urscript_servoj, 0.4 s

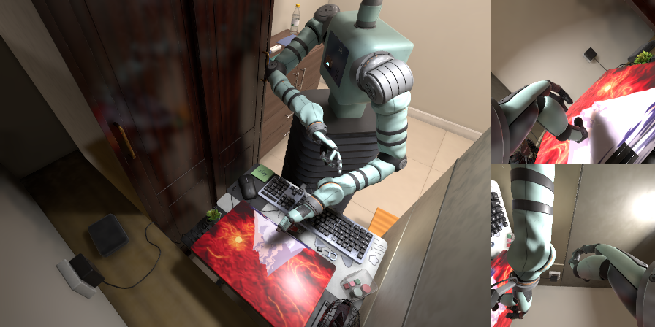R joints 69 -12 -84 86 2 -23 21, 201 372 271, 43 75 -50, -65 65 41, 0, tips 27 65 80, 24 92 102, 4 34 54. L joints -25 10 21 115 -1 -26 39, 331 493 111, 52 27 -81, -67 -46 -59, 18, tips 14 -18 90, 14 -61 91, 5 -37 62. Torso joints 313. Camera 495 842 836, -8 -67 -74, -100 9 2
servoj([1.2019, -0.2074, -1.4620, 1.5002, 0.0352, -0.4052, 0.3636]) # right
rq_move(255) # right
set_thumb([0.027, 0.065, 0.080]) # right
set_index([0.024, 0.092, 0.102]) # right
set_middle([0.004, 0.034, 0.054]) # right
servoj([-0.4300, 0.1806, 0.3599, 2.0060, -0.0229, -0.4501, 0.6812]) # left
rq_move(196) # left
set_thumb([0.014, -0.018, 0.090]) # left
set_index([0.014, -0.061, 0.091]) # left
set_middle([0.005, -0.037, 0.062]) # left
set_torso([0.313])

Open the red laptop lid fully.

servoj([1.1740, -0.2118, -1.4519, 1.4808, 0.0449, -0.4103, 0.3787]) # right
set_thumb([0.028, 0.066, 0.080]) # right
servoj([-0.4398, 0.1691, 0.3576, 2.0066, -0.0344, -0.4337, 0.6761]) # left
rq_move(195) # left
set_thumb([0.014, -0.018, 0.089]) # left
set_index([0.013, -0.062, 0.092]) # left
set_middle([0.006, -0.037, 0.063]) # left
